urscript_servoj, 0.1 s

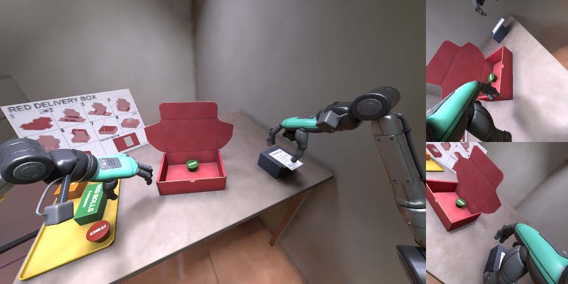R joints 30 47 11 125 62 -98 6, 468 -299 1021, 8 4 -100, 94 34 9, 70, tips 15 4 124, 24 89 125, 6 89 125, -10 41 66, -21 39 60. L joints 36 51 -21 129 65 -78 -17, 460 159 939, 23 9 -97, -49 87 -3, 76, tips 15 -1 125, 24 -92 126, 7 -92 126, -10 -40 66, -21 -39 60. Torso joints 218. Base. Head -10 26. Camera 160 -16 1286, 81 -16 -57, -18 -98 3
servoj([0.5282, 0.8149, 0.1924, 2.1826, 1.0810, -1.7100, 0.1046]) # right
rq_move(69) # right
set_thumb([0.015, 0.004, 0.124]) # right
set_index([0.024, 0.089, 0.125]) # right
set_middle([0.006, 0.089, 0.125]) # right
set_ring([-0.010, 0.041, 0.066]) # right
set_little([-0.021, 0.039, 0.060]) # right
servoj([0.6264, 0.8979, -0.3601, 2.2485, 1.1286, -1.3657, -0.2930]) # left
rq_move(53) # left
set_thumb([0.015, -0.001, 0.125]) # left
set_index([0.024, -0.092, 0.126]) # left
set_middle([0.007, -0.092, 0.126]) # left
set_ring([-0.010, -0.040, 0.066]) # left
set_little([-0.021, -0.039, 0.060]) # left
set_torso([0.218])
set_base([0.000, 0.000, 0.0000])
set_head([-0.1782, 0.4480])

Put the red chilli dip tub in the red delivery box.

servoj([0.5285, 0.8155, 0.1921, 2.1841, 1.0804, -1.7109, 0.1055]) # right
servoj([0.3750, 1.0688, -0.1198, 2.3483, 1.2096, -1.3107, -0.1936]) # left
set_index([0.024, -0.092, 0.125]) # left
set_head([-0.1752, 0.4501])
